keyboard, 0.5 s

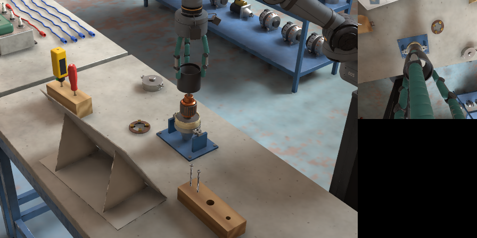R 54 865 1515, 0 100 1, -94 0 34, 77. Base. Camera 1953, 1 57 82, 100 -2 0

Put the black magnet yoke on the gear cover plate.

> f5 s2 x8
